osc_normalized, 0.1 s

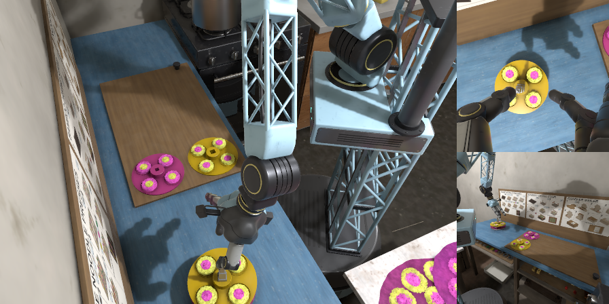R 372 543 189, 33 7 -94, 21 -98 0, 60, tips 0 -43 176, 30 125 157, 0 40 178, -30 124 157. Base. Camera 294 915 947, 11 -66 -75, -99 -15 -1

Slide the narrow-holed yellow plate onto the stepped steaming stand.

[0.036, -0.140, -0.026, 0.013, 0.003, 0.084, 0.20, 0.000, 0.000, 0.000, 0.000, 0.000, 0.000, 0.000, 0.000, 0.000, 0.000, 0.000, 0.000, 0.000, 0.000, 0.000]
